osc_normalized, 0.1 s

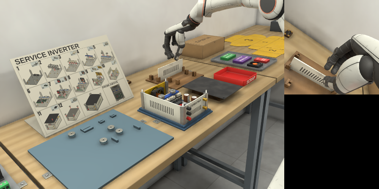R 797 -339 105, 12 -1 -99, 99 -11 12, 14, tips 21 49 177, 34 84 178, 9 84 178, -14 57 94, -30 55 85. Base. Camera 59 753 512, 60 -68 -42, -77 -64 -7

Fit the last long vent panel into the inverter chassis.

[0.014, 0.019, -0.058, 0.000, 0.000, 0.000, 0.77, 0.000, 0.000, 0.000, 0.000, 0.000, 0.000, 0.000, 0.000, 0.000, 0.000, 0.000, 0.000, 0.000, 0.000, 0.000, 0.000, 0.000, 0.000]
